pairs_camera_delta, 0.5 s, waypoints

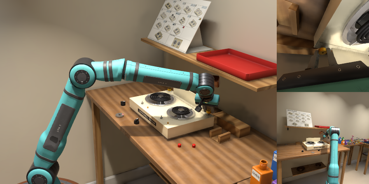R 358 92 1691, 25 57 78, -91 -15 40, 26. Base. Camera 826, -1 -93 -38

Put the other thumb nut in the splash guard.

position x=+0 y=+9 z=+4 rotation rx=+0.2 ry=+15.4 rz=+6.5 grip=-26
